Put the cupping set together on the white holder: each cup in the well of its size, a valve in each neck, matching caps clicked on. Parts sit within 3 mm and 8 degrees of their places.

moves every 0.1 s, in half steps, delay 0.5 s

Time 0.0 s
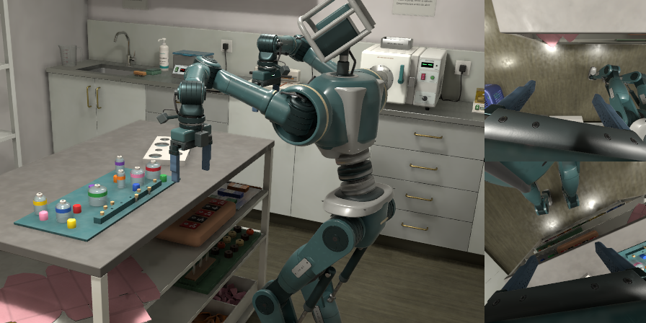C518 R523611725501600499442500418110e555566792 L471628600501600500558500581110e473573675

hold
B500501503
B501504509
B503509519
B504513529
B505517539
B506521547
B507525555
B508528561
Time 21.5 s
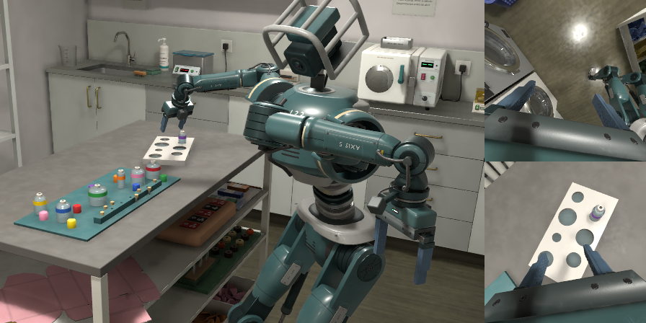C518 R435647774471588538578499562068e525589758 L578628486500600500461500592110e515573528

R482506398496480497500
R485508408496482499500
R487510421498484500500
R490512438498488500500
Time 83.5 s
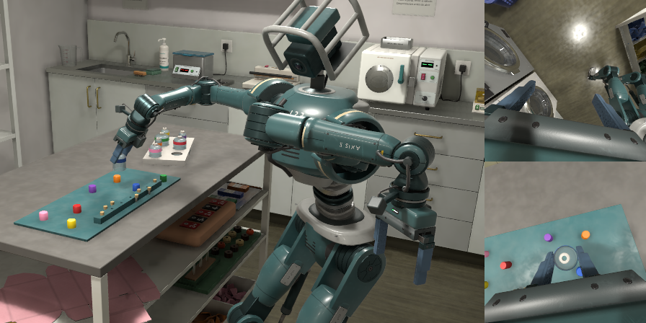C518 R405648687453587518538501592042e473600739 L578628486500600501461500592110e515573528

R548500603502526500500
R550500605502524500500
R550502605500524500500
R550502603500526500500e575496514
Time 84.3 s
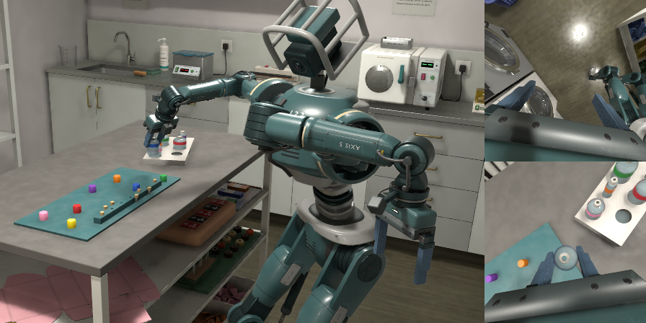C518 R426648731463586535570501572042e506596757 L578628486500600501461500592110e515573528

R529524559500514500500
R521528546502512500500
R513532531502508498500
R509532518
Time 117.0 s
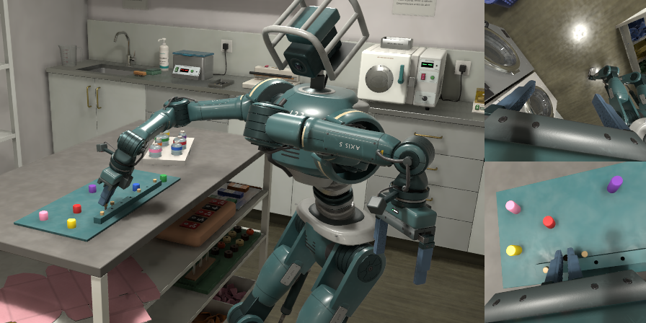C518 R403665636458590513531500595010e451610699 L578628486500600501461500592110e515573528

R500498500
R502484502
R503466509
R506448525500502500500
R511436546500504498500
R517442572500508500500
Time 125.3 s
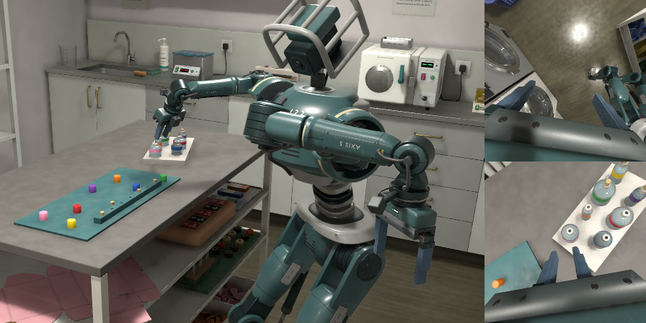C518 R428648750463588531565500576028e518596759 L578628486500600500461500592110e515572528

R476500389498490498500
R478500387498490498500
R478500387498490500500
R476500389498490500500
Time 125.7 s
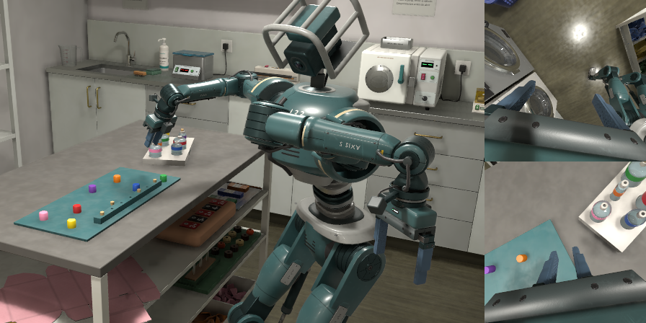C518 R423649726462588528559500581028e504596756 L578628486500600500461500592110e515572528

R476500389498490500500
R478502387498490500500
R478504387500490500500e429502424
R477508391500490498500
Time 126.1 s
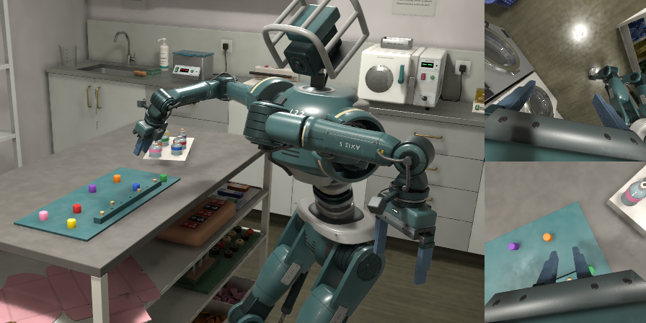C518 R418648702461589524552500585028e485598748 L578628486500600500461500592110e515572528

R479510395498490498500
R483520406498490500500
R485528420500492502500
R488534437500494500500
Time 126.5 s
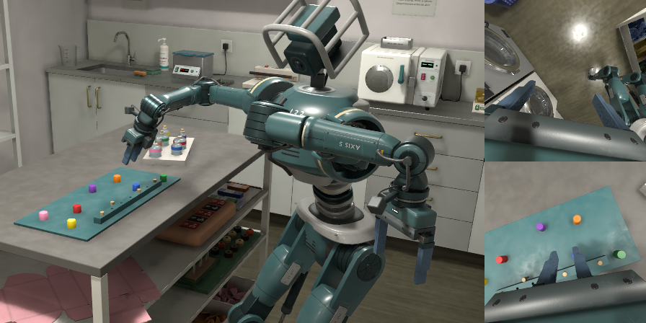C518 R413649678460589520546500589028e468601734 L578628486500600500461500592110e515572528

R489540454498494500500
R493542470
R496540485
R499530494
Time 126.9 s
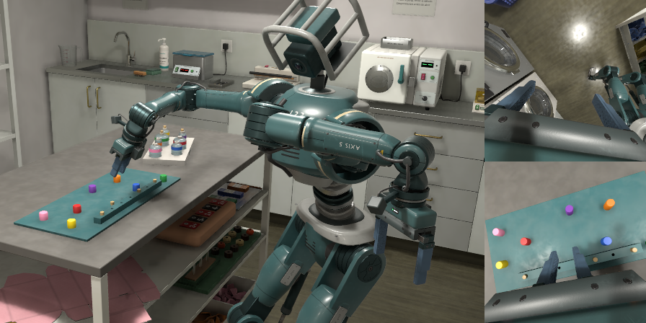C518 R409651656460590517540500592028e456602717 L578628486500600501461500592110e515573528

R500518500
R500508500
R500504500
R500502500
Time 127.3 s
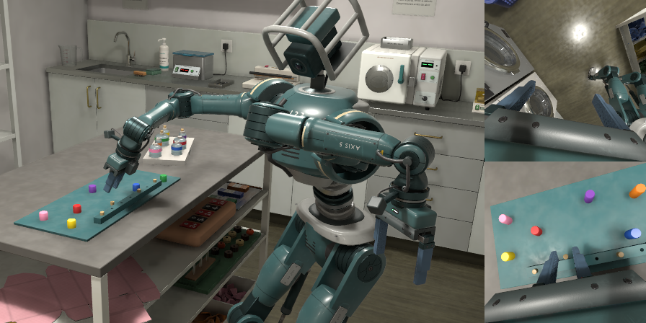C518 R407660645459590515536500593028e453606708 L578628486500600501461500592110e515573528

hold
hold
R500512502
R502522502
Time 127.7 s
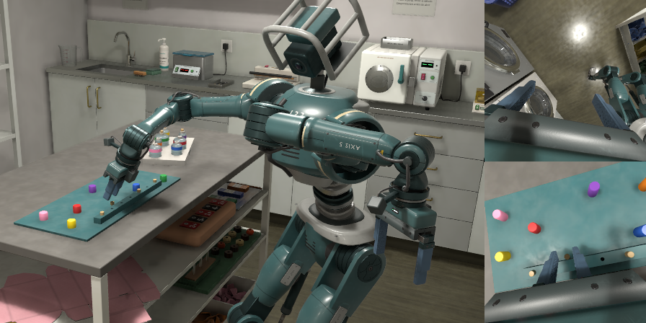C518 R407664644459590515536501593028e452608707 L578628486500600501461500592110e515573528

R502520502
R500512500
hold
hold
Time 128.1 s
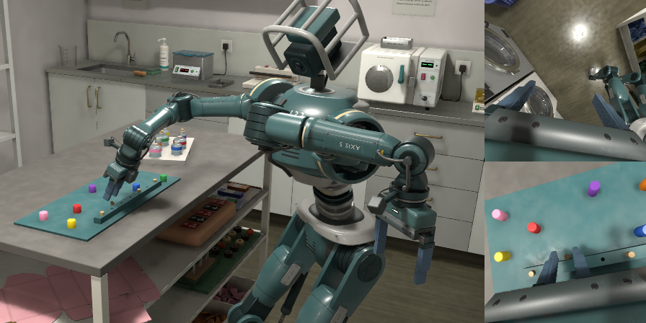C518 R407665644459590515536501593028e453608707 L578628486500600501461500592110e515573528

R500500500500500500472
hold
hold
hold
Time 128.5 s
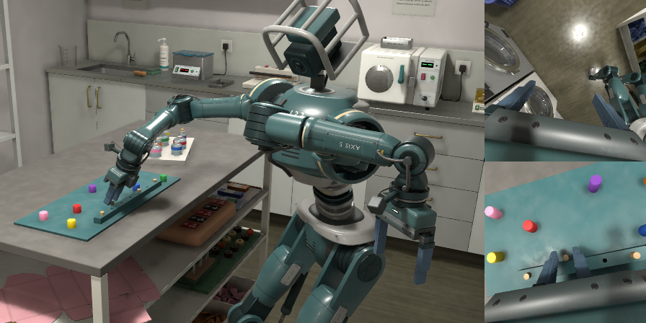C518 R407668645459590515536501593028e453609707 L578628486500600501461500592110e515573528

hold
hold
R500498500
R500488500
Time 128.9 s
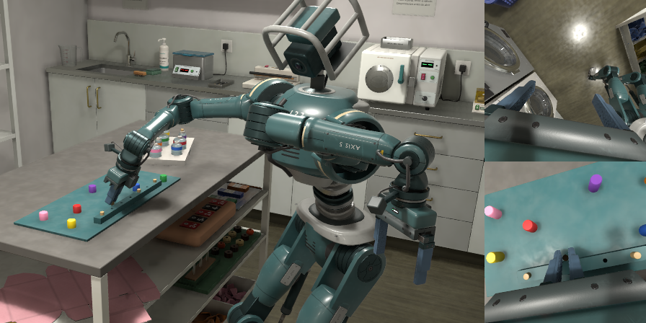C518 R407668645459590515536501593011e453609707 L578628486500600501461500592110e515573528

R500476500e498484500
R500464500e498478502
R500460500
R500474500
R500490500
hold
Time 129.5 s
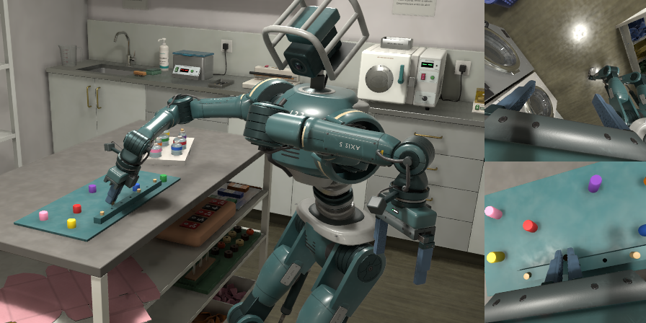C518 R407667645459590515536501593010e453609707 L578628486500600501461500592110e515573528

R500500500
R500498500
R502484502
R501466506
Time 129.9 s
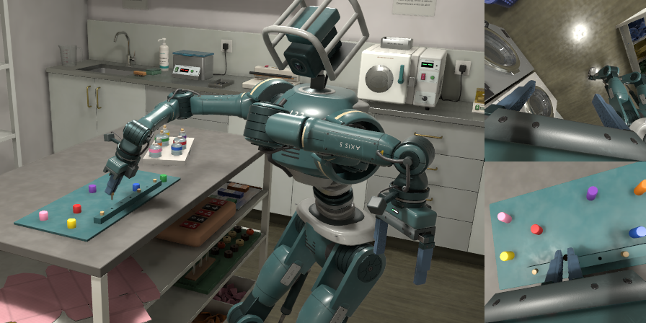C518 R407660645459590515536501593010e452605707 L578628486500600501461500592110e515573528

R502448523
R507436544
R510442573500502500500
R511454593500504500500
R511470603500504498500
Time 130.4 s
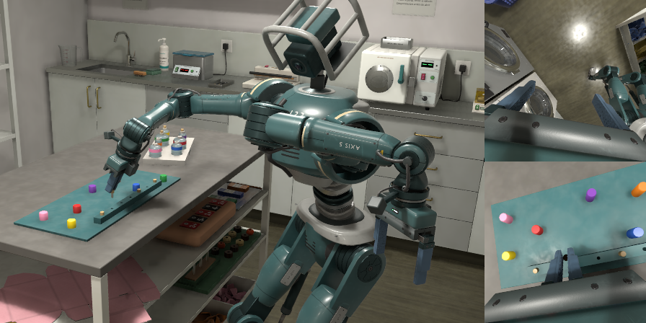C518 R407658645459590515536501593010e452605708 L578628486500600501461500592110e515573528

R513482607500504498500
R514492610502504500500
R514496610500504500500
R514500610500504500500
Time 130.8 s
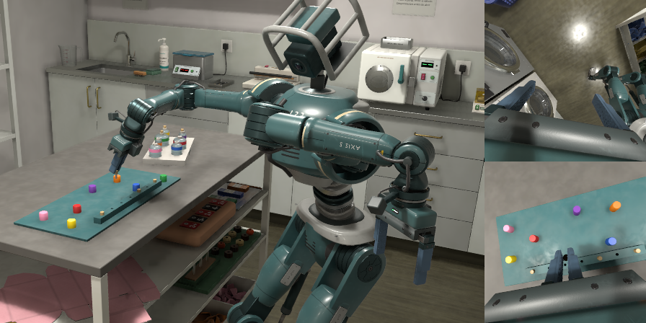C518 R408646657459590515537501593010e456600716 L578628486500600501461500592110e515573528

R514502610
R514500612502504500500
R514500612
R514500610500504500500
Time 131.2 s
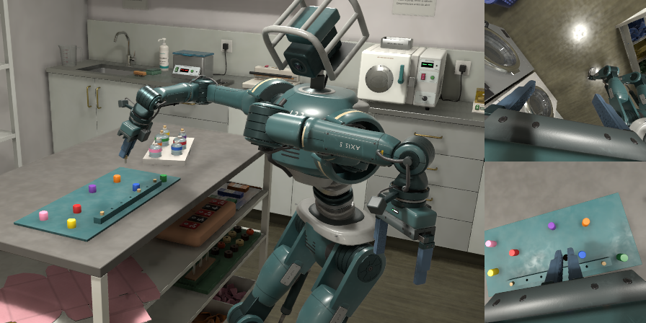C518 R411642680459590517539501592010e468599734 L578628486500600501461500592110e515573528

R514500610500504500500
R514500610500504500500
R514500610e565500523
R514500610500504500500e560504518
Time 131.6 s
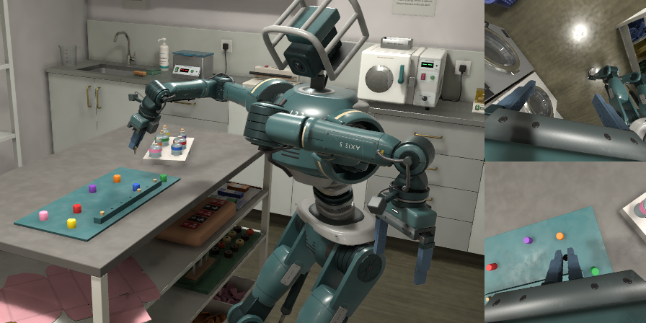C518 R414642703459590518542501591010e484598748 L578628486500600501461500592110e515573528

R514502610e555504513
R514502610500504500500e547502510
R514502610
R515502608500504500500
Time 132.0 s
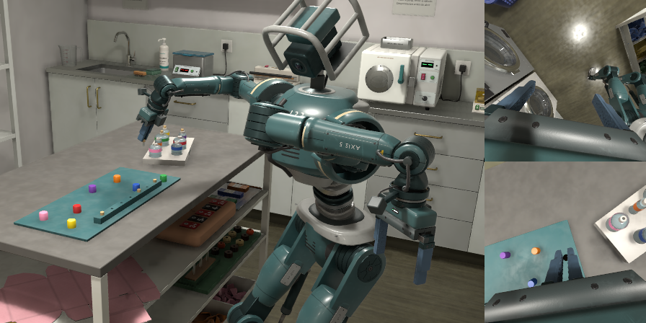C518 R417642727460590519544501590010e501597755 L578628486500600501461500592110e515573528

R515504604
R513508593
R513510583502502500500e510506504
R509512568502504500500
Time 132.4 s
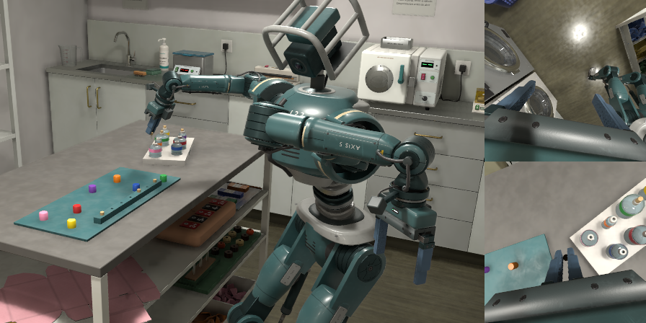C518 R420642750460590519546501589010e513598758 L578628486500600501461500592110e515573528

R508516552
R504520535
R503520521
R501516508
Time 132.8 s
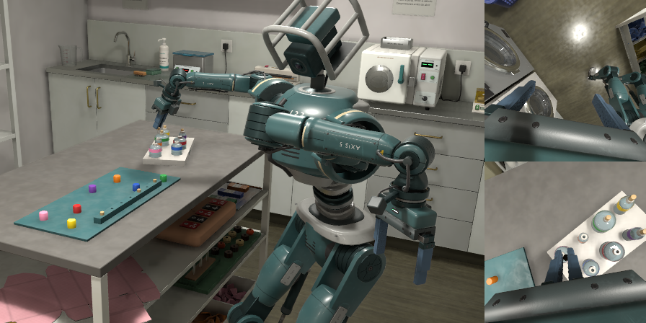C518 R423644772461590520547501588010e519597759 L578628486500600501461500592110e515573528

R500512502
R500508500
R500506500
hold
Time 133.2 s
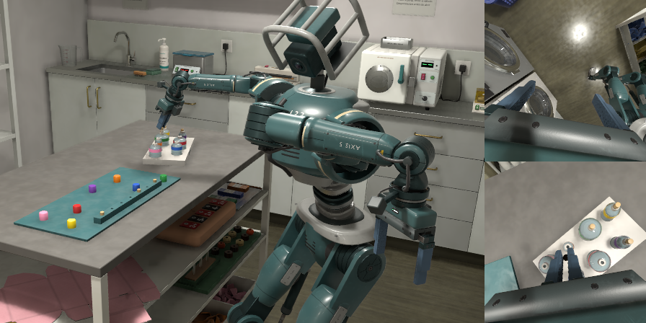C518 R424647782461590521549501587010e520598759 L578628486500600501461500592110e515573528

hold
hold
R489500504
R480504511
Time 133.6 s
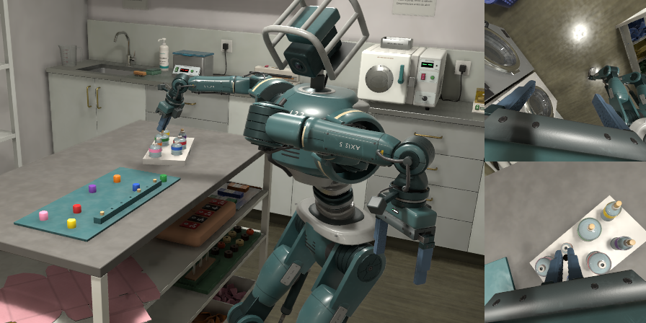C518 R424650783461589521549501587010e519598759 L578628486500600501461500592110e515573528

R480506511
R487506508
R493510503
R498514502
R500518500
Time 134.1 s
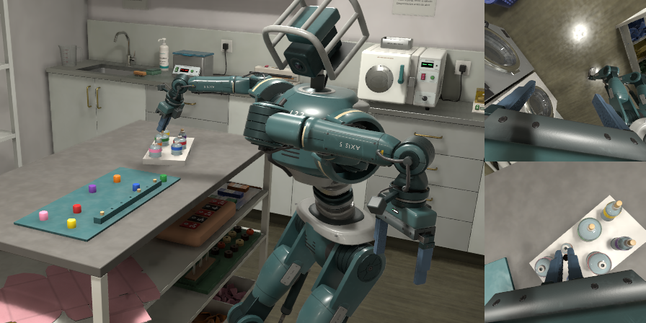C518 R423650783461589521549501587010e519598759 L578628486500600501461500592110e515573528

R500520500
R500518500
R500510500
R500504500
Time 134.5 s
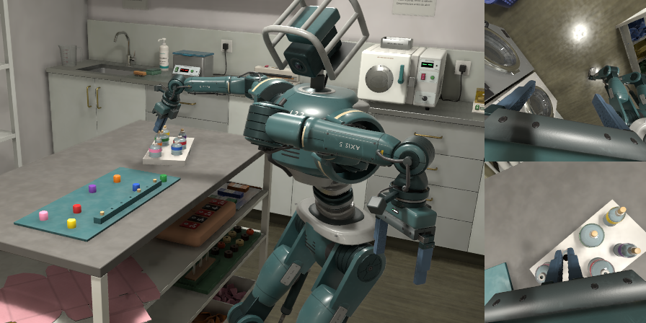C518 R420651785461590521549501587010e515598758 L578628486500600501461500592110e515573528

hold
hold
hold
R500500500500500500518
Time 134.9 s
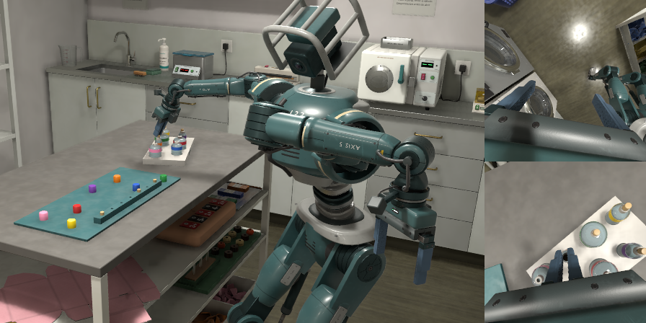C518 R420655785461590521549501587010e515598758 L578628486500600501461500592110e515573528

hold
hold
hold
hold
hold
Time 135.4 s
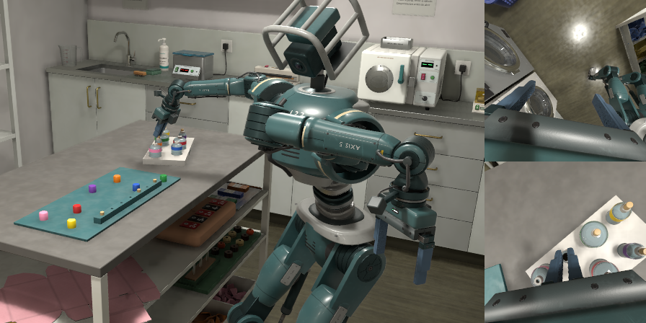C518 R420656785461590521549501587010e515598758 L578628486500600501461500592110e515573528

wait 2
R501486492500498500500
R503474482500494500500
R505470456500484500500e517502505
R508474428500476500500e524506502
R507482408500468500500e526504502
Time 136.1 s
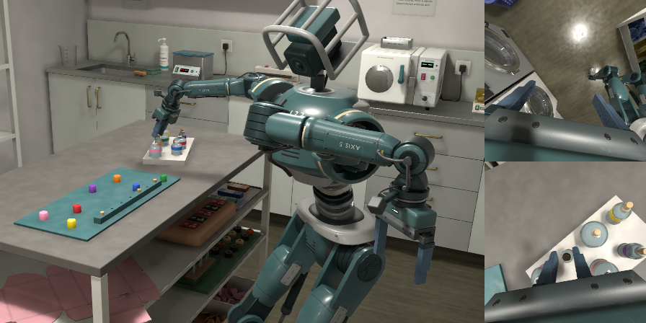C518 R420656785461590521549501587028e515598758 L578628486500600501461500592110e515573528

R509488398500464500500e522502502
R510494392498464500500e518500501
R512496390498464500500e512498502
R512498392500464500500e506500501
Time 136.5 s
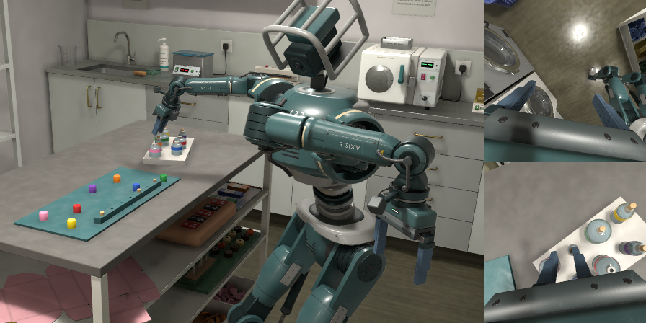C518 R421651778459589518541501591028e517598759 L578628486500600500461500592110e515573528

R512500392500462500500e500502500
R512500390498462498500e492502499
R512500390498462498500e486502500
R512502392500462500500e480500499
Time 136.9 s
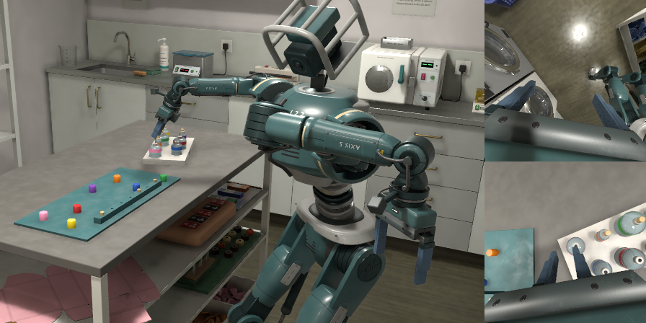C518 R423649756456589507517501599028e522599759 L578628486500600500461500592110e515573528

R512506392500464500500e474498500
R513510395498464500500e468500495
R513514399498466500500e464502496
R511518411500470500500
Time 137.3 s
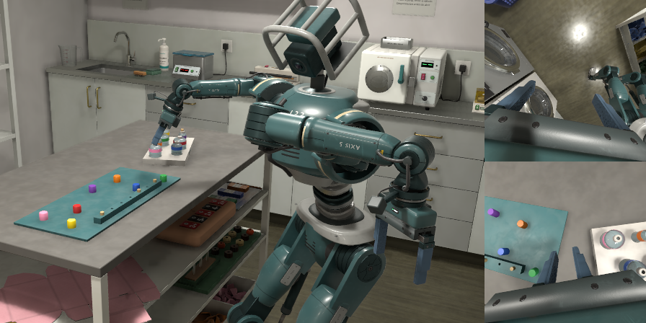C518 R426648732456590495489501599028e522599759 L578628486500600500461500592110e515573528

R511526423500474500500
R508532440500478500500
R505536454498484500500
R503540472498490500500
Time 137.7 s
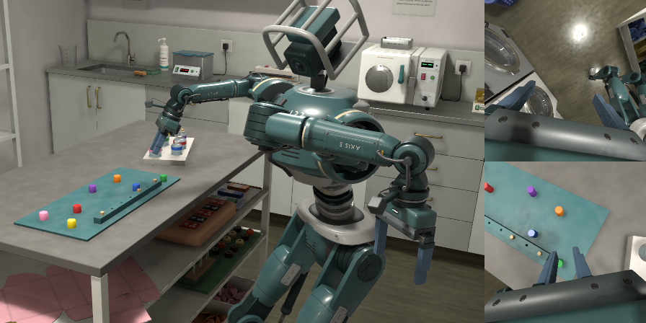C518 R429650710459590483463501593028e516599759 L578628486500600501461500592110e515573528

R502538486500494500500
R501528494
R500516498
R500510500
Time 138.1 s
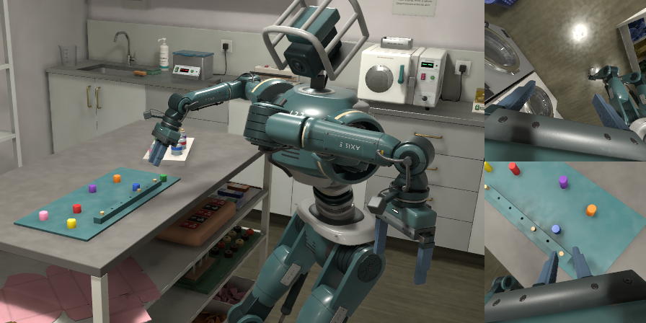C518 R431656695463590476447501585028e508598757 L578628486500600501461500592110e515573528

hold
hold
hold
R500514502
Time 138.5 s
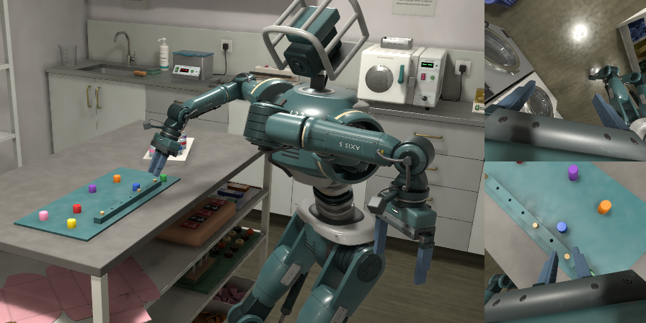C518 R432663691464590474444501583028e505598756 L578628486500600501461500592110e515573528

R500526502
R500522500
R498512500
hold
hold
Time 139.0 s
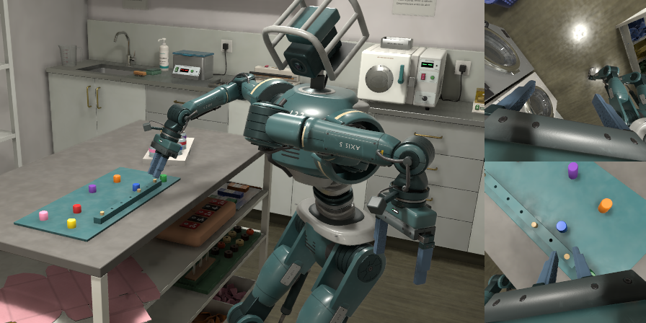C518 R432664691464590474444501583028e504598756 L578628486500600501461500592110e515573528

R500500500500500500472
hold
hold
hold
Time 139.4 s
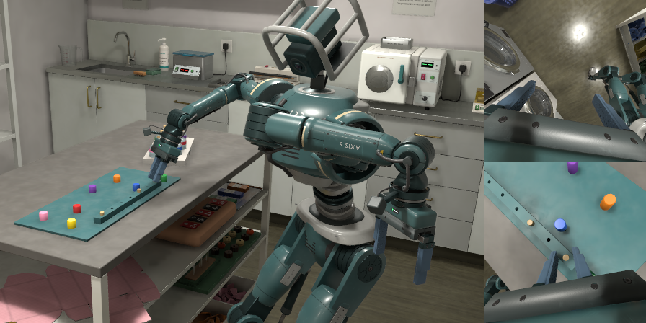C518 R431668692464590474444501583028e503598756 L578628486500600501461500592110e515573528

hold
hold
R500498500
R500488500
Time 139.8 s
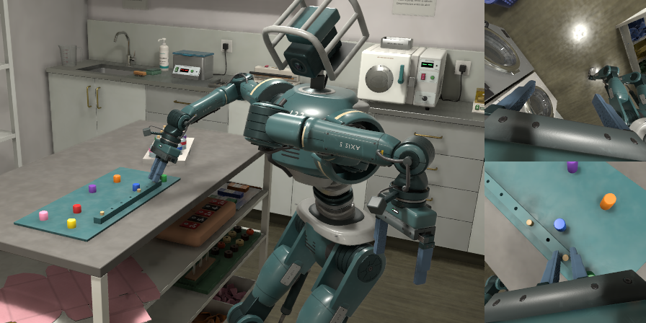C518 R431668692464590474444501583015e503598756 L578628486500600501461500592110e515573528

R502478500
R502466500
R500458500
R500470500
hold
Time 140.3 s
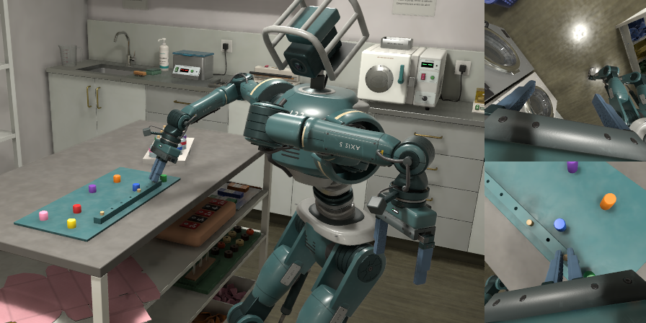C518 R431668692464590474444501583010e503598756 L578628486500600501461500592110e515573528

hold
hold
R500484502500502500500
R501464508500504500500
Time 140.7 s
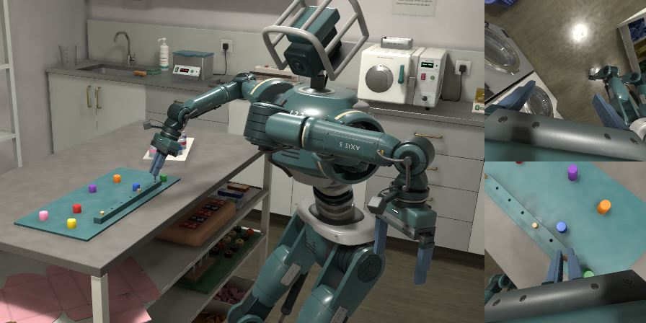C518 R432661692464590474444501583010e505598756 L578628486500600501461500592110e515573528

R503446529500512500500e529504509
R504440549500522500500e543506511
R507448570498532500500e552510506
R509462583500536500500e555504509
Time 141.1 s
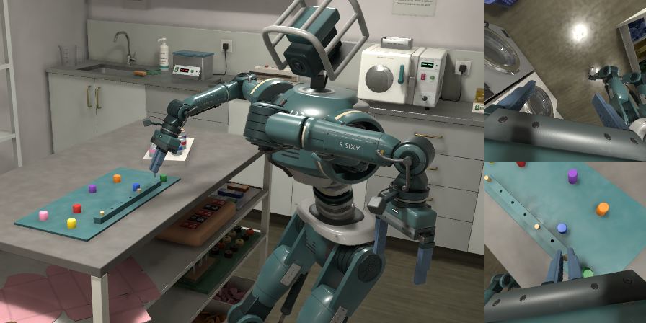C518 R432659692464590474444501583010e505598756 L578628486500600501461500592110e515573528

R510476589500538500500e552502504
R510484589500540500500
R510490589500540500500
R510496589500538500500
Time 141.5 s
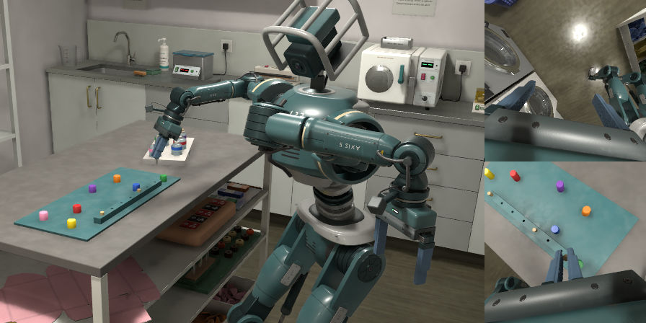C518 R432648699461590479454501589010e511598758 L578628486500600501461500592110e515573528

R510498589500538500500e533502497
R510500587502538498500e527506498
R510500587502538498500
R512500587500540500500
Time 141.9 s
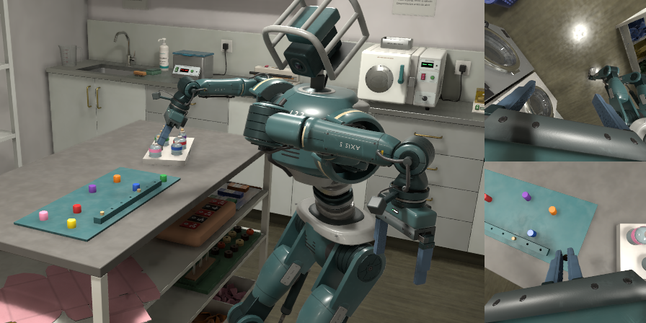C518 R434643718456589490481502598010e523599759 L578628486500600501461500592110e515573528

R512500589500540500500
R512500589502538500500
R512502587502538500500e512502498
R514502587500538500500
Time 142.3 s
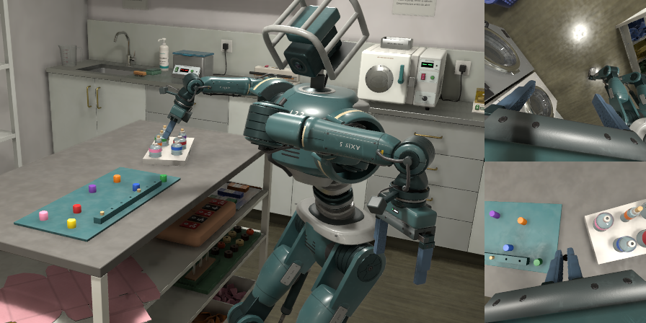C518 R436643737456590503509501600010e530600759 L578628486500600501461500592110e515573528

R512502585500538500500
R512504585502538500500
R513506583502538500500
R513510581500536500500e489502502
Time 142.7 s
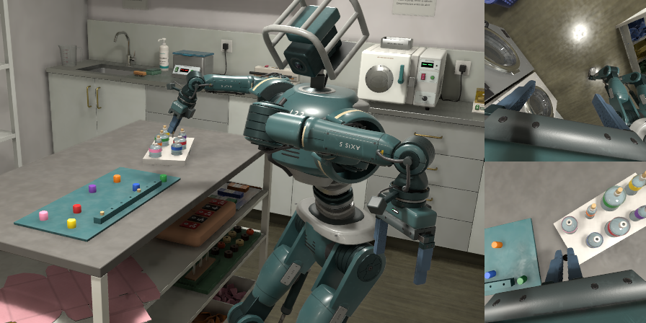C518 R438643756459590516538501593010e535598758 L578628486500600501461500592110e515573528

R511514571500532500500e487504504
R509516556500526500500e487502504
R506518537502516500500e491500503
R505520521502510500500e493502503
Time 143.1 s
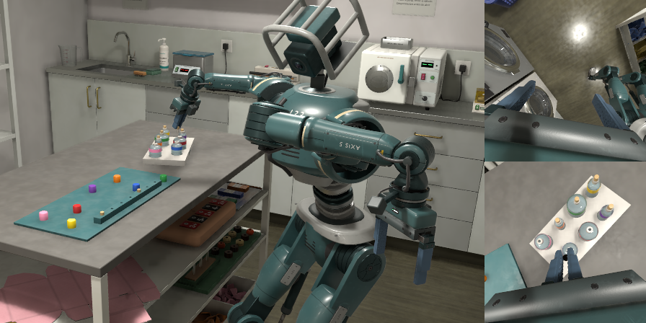C518 R441643775465590527562501578010e535598758 L578628486500600501461500592110e515573528

R502516511e494504497
R500512502
R500508500
R500506498
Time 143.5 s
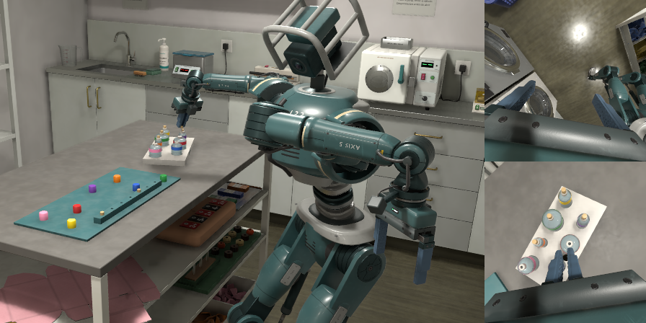C518 R443646789472590533578501563010e533598759 L578628486500600501461500592110e515573528

R500502500
hold
hold
hold
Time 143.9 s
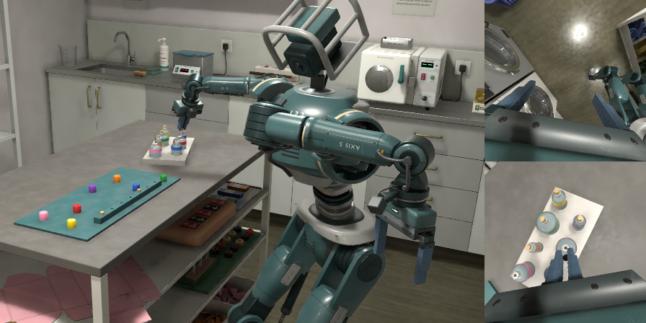C518 R443650791472590535580501560010e532599759 L578628486500600500461500592110e515573528

R492502511
R485504520
R487506518
R492506513
R495510505
